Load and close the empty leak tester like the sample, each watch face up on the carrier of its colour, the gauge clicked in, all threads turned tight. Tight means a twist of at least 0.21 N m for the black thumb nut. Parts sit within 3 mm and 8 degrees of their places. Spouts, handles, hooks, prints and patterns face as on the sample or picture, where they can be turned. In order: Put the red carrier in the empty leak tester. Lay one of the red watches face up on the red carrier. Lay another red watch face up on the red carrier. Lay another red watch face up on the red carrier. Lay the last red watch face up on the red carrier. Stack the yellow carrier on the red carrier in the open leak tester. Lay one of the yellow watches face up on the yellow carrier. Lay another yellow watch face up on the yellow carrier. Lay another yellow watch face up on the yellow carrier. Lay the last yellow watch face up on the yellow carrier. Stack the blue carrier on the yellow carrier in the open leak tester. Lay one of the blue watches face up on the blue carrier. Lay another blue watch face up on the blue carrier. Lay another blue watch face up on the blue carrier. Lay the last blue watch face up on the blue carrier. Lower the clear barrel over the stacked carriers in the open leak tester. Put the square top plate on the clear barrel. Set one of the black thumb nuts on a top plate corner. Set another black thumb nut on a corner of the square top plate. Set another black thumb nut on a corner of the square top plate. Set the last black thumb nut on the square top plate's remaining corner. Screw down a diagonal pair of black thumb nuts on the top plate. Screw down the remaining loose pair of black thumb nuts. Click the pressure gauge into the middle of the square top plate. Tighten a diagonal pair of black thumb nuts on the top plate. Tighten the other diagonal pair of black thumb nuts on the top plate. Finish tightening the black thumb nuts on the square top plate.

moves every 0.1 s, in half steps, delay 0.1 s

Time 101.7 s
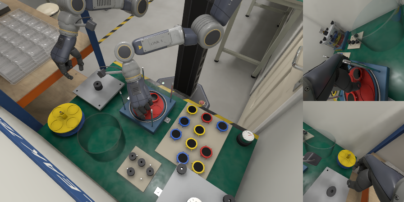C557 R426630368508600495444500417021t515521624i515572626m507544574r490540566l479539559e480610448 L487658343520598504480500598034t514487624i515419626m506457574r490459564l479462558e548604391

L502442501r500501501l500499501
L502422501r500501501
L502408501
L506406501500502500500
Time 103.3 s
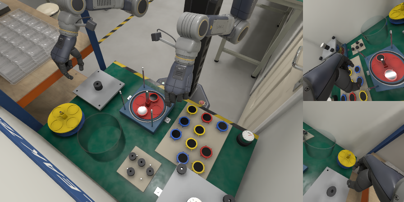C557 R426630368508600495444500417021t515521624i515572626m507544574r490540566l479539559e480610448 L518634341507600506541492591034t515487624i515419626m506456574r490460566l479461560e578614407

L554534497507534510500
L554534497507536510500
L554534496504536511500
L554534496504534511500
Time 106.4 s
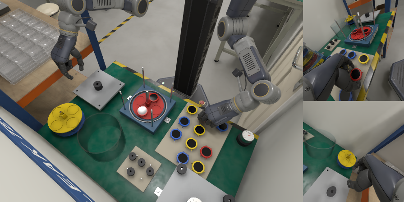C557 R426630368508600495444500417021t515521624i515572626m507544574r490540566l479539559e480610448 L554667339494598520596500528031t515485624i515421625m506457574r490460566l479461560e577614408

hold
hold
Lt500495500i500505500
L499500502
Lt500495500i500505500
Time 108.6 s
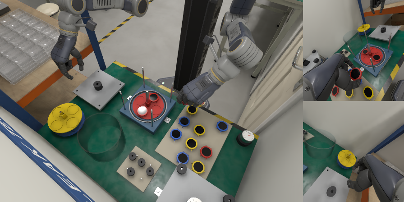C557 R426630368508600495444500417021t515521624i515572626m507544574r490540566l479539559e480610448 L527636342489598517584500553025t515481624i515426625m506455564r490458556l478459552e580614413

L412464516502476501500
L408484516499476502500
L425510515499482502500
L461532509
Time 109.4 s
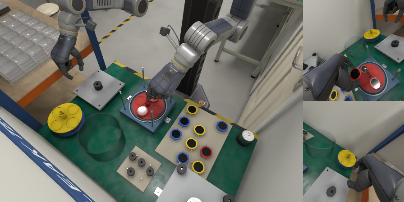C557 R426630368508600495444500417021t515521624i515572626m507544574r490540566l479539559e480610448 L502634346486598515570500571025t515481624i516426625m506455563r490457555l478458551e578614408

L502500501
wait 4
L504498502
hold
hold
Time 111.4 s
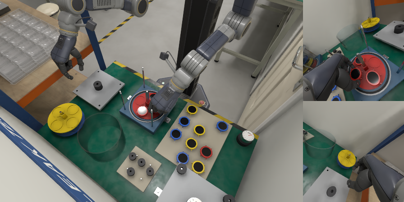C557 R426630368508600495444500417021t515521624i515572626m507544574r490540566l479539559e480610448 L502659346486598515570500571025t515481624i515426626m506455563r490457556l478458551e582614413

L502506501t500492499
Lr500501500l501500500
hold
hold
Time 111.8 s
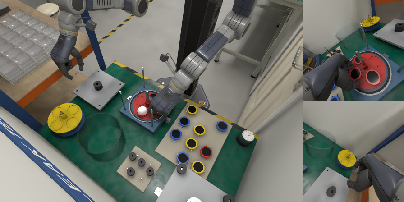C557 R426630368508600495444500417021t515521624i515572626m507544574r490540566l479539559e480610448 L502661346485598515570500571025t515481624i515426626m506456564r490457557l478458552e582614413

L501500503t500496499i500504499
Lt501500500i500501500r500499500l499500500
Lt500502500i500499500
Lt500503500i500497500
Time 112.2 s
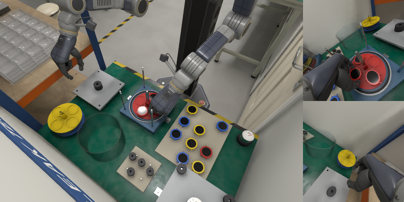C557 R426630368508600495444500417021t515521624i515572626m507544574r490540566l479539559e480610448 L502661346485598515570500571027t515482624i514425626m506456564r490457557l478458551e582614413

Lt499504500i500496500l501500500
Lt500505500i500494500m500501503r500501502l501500501
L502498501m500500506r500502505l501503503
Lt500502500m500500506r500501504l500501503
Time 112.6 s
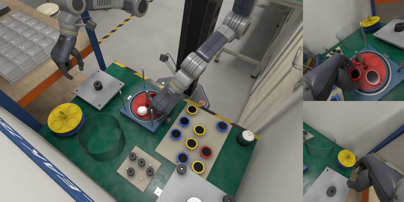C557 R426630368508600495444500417021t515521624i515572626m507544574r490540566l479539559e480610448 L502661346486598515570500571034t515487624i514419626m506456565r490458558l478459552e582614413

Lm500500506r499500504l501502503
Li501500500m500500505r499500503l501502503
L502494501r500500502l501501503
L502486501r500500502
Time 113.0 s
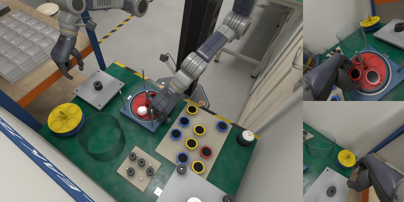C557 R426630368508600495444500417021t515521624i515572626m507544574r490540566l479539559e480610448 L502661346486598515570500571036t515488624i515418626m506456573r490458563l479462557e582614413

L502478501
L499470502r500501501l500500501
L499454502r500501501l500500501
L501432503l500500501
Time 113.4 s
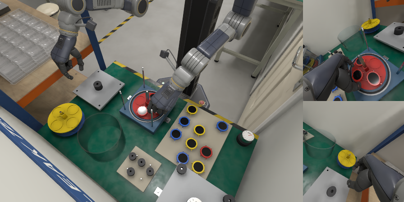C557 R426630368508600495444500417021t515521624i515572626m507544574r490540566l479539559e480610448 L502655346485598515570500571036t515488624i515418626m506456574r490459565l479462558e582614413

L502414501r500501501l500499501
L502406501
L509410495498504499500
L520422485493508497500
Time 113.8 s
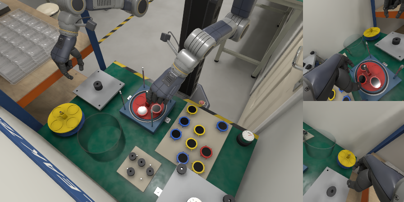C557 R426630368508600495444500417021t515521624i515572626m507544574r490540566l479539559e480610448 L503637346485598514571500571036t515488624i515418626m506456574r490460566l478461559e580614410

L535448470485512494500
L547478457479518488500
L554502452475522487500
L557516451473522488500
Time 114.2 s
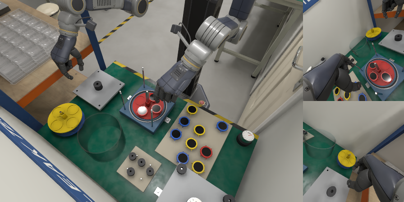C557 R426630368508600495444500417021t515521624i515572626m507544574r490540566l479539559e480610448 L511628337493600503578504562036t515488624i515418626m506456574r490460566l478461559e577614406

L554528456473522488500
L552538457473520488500
L548544460473520488500
L548546460473522488500
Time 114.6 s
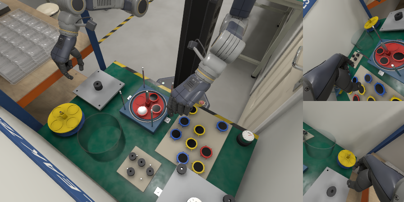C557 R426630368508600495444500417021t515521624i515572626m507544574r490540566l479539559e480610448 L523635327501599483587508548036t515488624i515418626m506456574r490460566l478461559e578614409

L548546460473522488500
L548546460473522488500
L550548461473522488500
L550548461473522488500
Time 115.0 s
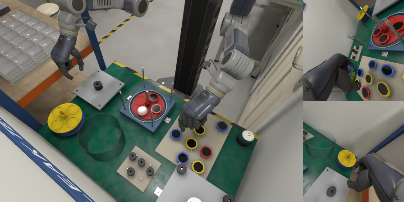C557 R426630368508600495444500417021t515521624i515572626m507544574r490540566l479539559e480610448 L534645317505593463595507531036t515488624i515418626m506456574r490460566l478461559e579614412

L548546460473522488500
L548546460473522488500
L541544466475518487500
L530540476483514490500
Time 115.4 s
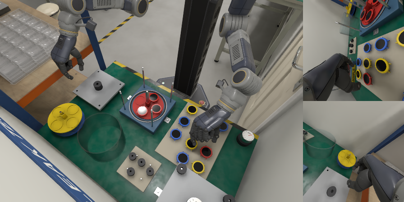C557 R426630368508600495444500417021t515521624i515572626m507544574r490540566l479539559e480610448 L544655307506583445599503515036t515488624i515418626m506456574r490460566l478461559e579614412

L519530487489508495500
L509516495
L502504501498502499500
hold
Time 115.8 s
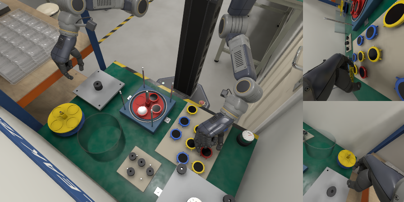C557 R426630368508600495444500417021t515521624i515572626m507544574r490540566l479539559e480610448 L548661304506579439600500510036t515488624i515418626m506456574r490460566l478461559e578614411

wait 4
L499498502
hold
hold
hold
L501508503500502500500t501498500i500502500
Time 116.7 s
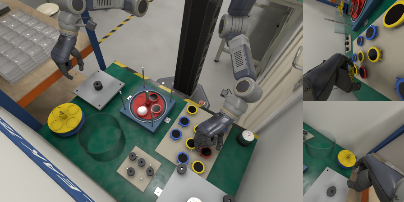C557 R426630368508600495444500417021t515521624i515572626m507544574r490540566l479539559e480610448 L547661304506579439600500509036t515488624i515418626m506456574r490460566l478461559e578614411

L501518503500504500500t501493500i500507500m500500498r500500498l501500499
L501524503500504500500t501498500i500502500m500501500r500499500l501500500
L501524503t500494499i500506499m500500499r500500499l500500499
L501520503t500501500i500498500m500500501r500500501l500500501
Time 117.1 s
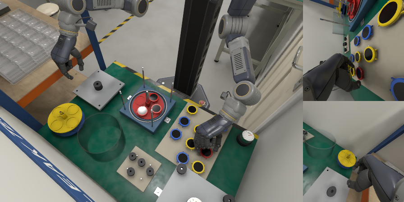C557 R426630368508600495444500417021t515521624i515572626m507544574r490540566l479539559e480610448 L547665304504579439600500506030t516484624i515422626m506457573r490460565l479461559e578614410

L501514503m500500501
L501508503
hold
hold
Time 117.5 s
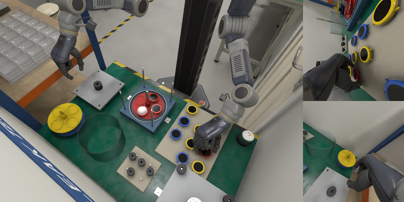C557 R426630368508600495444500417021t515521624i515572626m507544574r490540566l479539559e480610448 L547668304504579439600500506031t515485624i515421626m506457574r490460566l479461560e578614410

hold
Lt500495500i500505500
hold
Lt500495500i500506500
Lt500499500i500502500
Lt500494499i500507499m500500499r500500499l500500499
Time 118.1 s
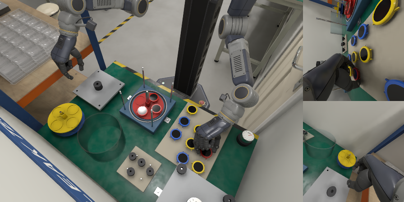C557 R426630368508600495444500417021t515521624i515572626m507544574r490540566l479539559e480610448 L547668304504579439600500506026t515482625i515425626m506457574r490460566l479461560e578614410

Lt500488498i501512498m500500497r500500497l500500497
Lt500485497i501515497l501500497
Lm500500497r500500497
L500490500t501485497i502516496m500500497r500500497l501499498
L500472500m500500497l501500498
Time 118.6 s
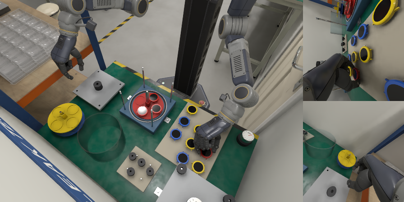C557 R426630368508600495444500417021t515521624i515572626m507544574r490540566l479539559e480610448 L547668304504579439600500506024t515480624i515426626m506456570r490460563l479461557e578614410

L488456512499496502500i502516497m500500497r500500497l500500498
L467446529500488500500i502515497m500500497l500500498
L449442545500482500500m500500497r500499497l500500498
L436442557500476500500
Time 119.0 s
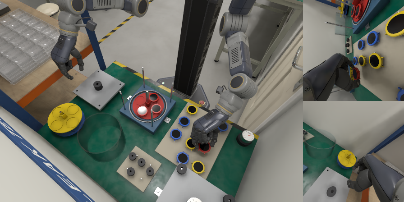C557 R426630368508600495444500417021t515521624i515572626m507544574r490540566l479539559e480610448 L543658308508579439599500512024t515480624i516426625m506456566r490460559l479460554e579614414

L429444562500472500500i501515497m500499497r500499498l500499498
L427446562500472500500
L429446561500472500500
L429446561499472502500r500499499l500499499
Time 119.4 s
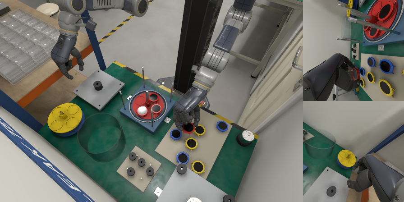C557 R426630368508600495444500417021t515521624i515572626m507544574r490540566l479539559e480610448 L527646322520579442595499531024t515480624i515426625m506455563r490459557l478459552e585613421

L430446559499472502500
L430446559500470500500
L430448559500470500500r499499499
L429454561500470500500
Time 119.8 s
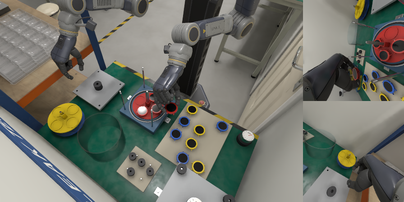C557 R426630368508600495444500417021t515521624i515572626m507544574r490540566l479539559e480610448 L512634335531579447586500550024t515480624i515426625m506455563r490458556l478458551e584613414

L426464563500472500500
L423478566500472500500
L422490568500472500500
L424498569500472500500
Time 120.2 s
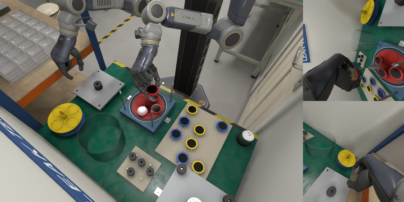C557 R426630368508600495444500417021t515521624i515572626m507544574r490540566l479539559e480610448 L495628349542579454574500567024t515480624i515426625m506455563r490457556l478458551e569612399

L441512555502478501500
L469532530502488501500
L491538511
L501522503
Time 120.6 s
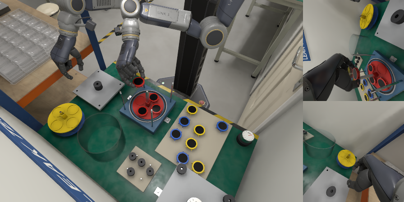C557 R425630368508600495444500417021t515521624i515572626m507544574r490540566l479539559e480610448 L484632359548578460564500577024t515480624i515426625m506455563r490457556l478458551e554608394

L504508500
hold
hold
hold
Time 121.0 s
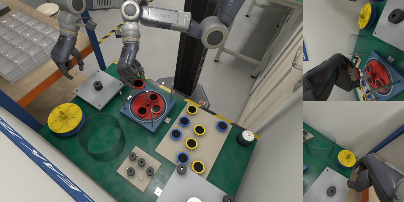C557 R426630368508600495444500417021t515521624i515572626m507544574r490540566l479539559e480610448 L484634358547579460564500577024t515480624i515426625m506455563r490457556l478458551e554608394

L502498501
hold
L504498500
hold
hold
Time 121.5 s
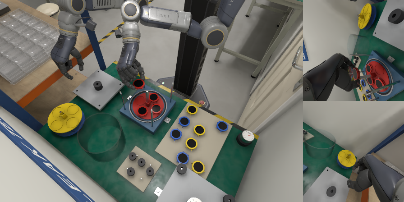C557 R426630368508600495444500417021t515521624i515572626m507544574r490540566l479539559e480610448 L484634358547579460564500576024t515480624i515426625m506455563r490457556l478458551e554608394

L502498501500498500500
hold
L502502501
L501514503t501488498i501512498r500499500
L498528504t501489498i501511498
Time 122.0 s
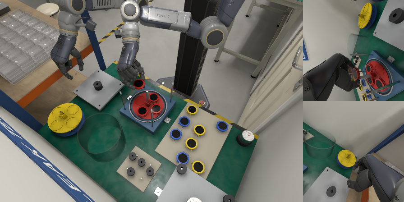C557 R426630368508600495444500417021t515521624i515572626m507544574r490540566l479539559e480610448 L484635358547579461564500577024t515480624i515426625m506455563r490457556l478458551e554608394

L499546502t501490498i501510498
L501558503
L501562503t500491499i501509499
L502560501
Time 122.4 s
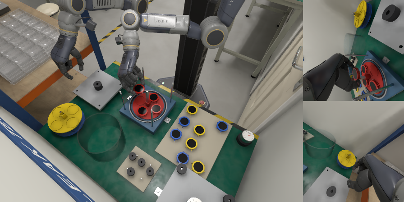C557 R426630368508600495444500417021t515521624i515572626m507544574r490540566l479539559e480610448 L484644359548579461564500577025t515481624i515426625m506455563r490457556l478458551e555608395

L504556502
L504552502
L502538501t500492499m500500501r500500501l500500501
L500524500i501509499
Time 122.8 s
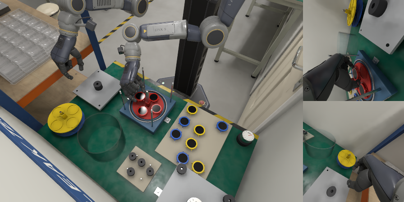C557 R426630368508600495444500417021t515521624i515572626m507544574r490540566l479539559e480610448 L484657359548579461564500577025t515481624i515426626m506455563r490457556l478458551e555608396

L500512500
L502506501i501508499l501500500
hold
hold
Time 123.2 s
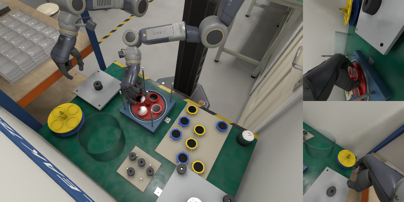C557 R426630368508600495444500417021t515521624i515572626m507544574r490540566l479539559e480610448 L484661359548579461564500577025t515481625i515426626m506455564r490457557l478458552e555608396

hold
Lt500496499i500504499
Lt501500500i500501500
Lt500501500i500499500
Lt500503500i500497500
Lt499504500i500496500
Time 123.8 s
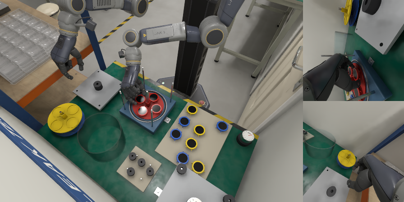C557 R426630368508600495444500417021t515521624i515572626m507544574r490540566l479539559e480610448 L484661359547579461564500577027t516482625i515425626m506455564r490457557l478458552e555608396

Lt499506500i500493500m500501503r500500502l500501501
Lt500504500i500495500m500501506r500502504l500502503
Lt500502500m500500506r500503506l500501502
Li500500499m500500506r500502505l501501505
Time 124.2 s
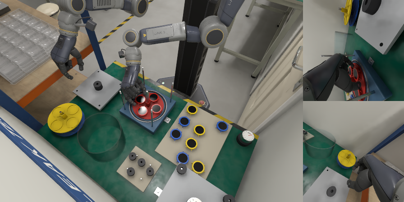C557 R426630368508600495444500417021t515521624i515572626m507544574r490540566l479539559e480610448 L484661359547579461564500577035t515488625i515418626m506456567r490458559l478459553e555608396

Li500501500m500500504r500499503
Lm500500503r500500502l501501504
Lr500500502l500500502
hold
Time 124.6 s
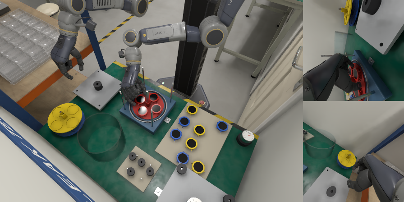C557 R426630368508600495444500417021t515521624i515572626m507544574r490540566l479539559e480610448 L484661359547579461564500577036t515488625i515419626m506456574r490459565l479461559e555608396

Ll500500501
L502496501
L502488501
L502478501
L502468501
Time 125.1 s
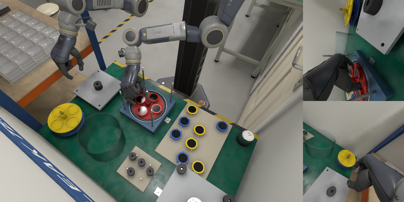C557 R426630368508600495444500417021t515521624i515572626m507544574r490540566l479539559e480610448 L484659359547579461564500577036t515488625i515419626m506456574r490459566l479461559e555608396

L504452502
L502430501
R499500493 L502412501
R493504482 L502404501e488492484
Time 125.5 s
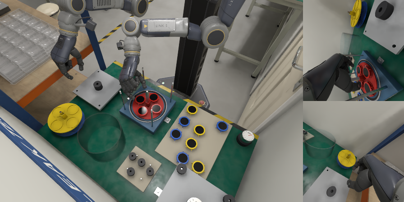C557 R426630368508600495444500417021t515521624i515572626m507544574r490540566l479539559e480610448 L484647359547579461564500577036t515488625i515419626m506456574r490459566l479461559e555609396

R484510462499500497500 L510408491501500503500
R474516440497498497500 L525420478503498503500
R468520425495498496500 L544444460507498510500
R465522417494500493500 L566474440512496516500
